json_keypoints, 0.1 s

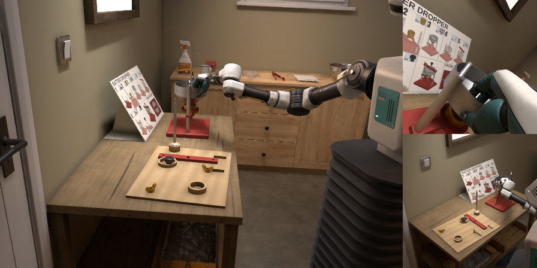R 510 -685 202, 27 -38 -88, 43 -78 46, 0, tips 16 41 123, 23 58 125, 5 52 125, -12 52 121, -26 61 109. Base. Camera 838 821 595, -21 -91 -36, -98 21 5
{"arm": {"points": [478.1, -638.9, 308.4, 505.7, -677.1, 197.5, 514.3, -692.6, 206.8], "thumb": [16.3, 41.0, 123.3], "index": [23.5, 57.9, 124.6], "middle": [4.6, 51.7, 124.5], "ring": [-12.1, 51.9, 121.0], "little": [-26.4, 60.8, 108.8]}, "base": [0.0, 0.0, 0.000]}

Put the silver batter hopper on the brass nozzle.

{"arm": {"points": [478.3, -639.5, 307.4, 505.8, -678.3, 196.8, 514.4, -693.8, 206.1], "thumb": [11.4, 73.0, 105.4], "index": [20.4, 40.0, 116.6], "middle": [4.7, 43.5, 119.5], "ring": [-11.6, 47.1, 118.9], "little": [-26.4, 58.7, 108.5]}, "base": [0.0, -0.1, 0.000]}
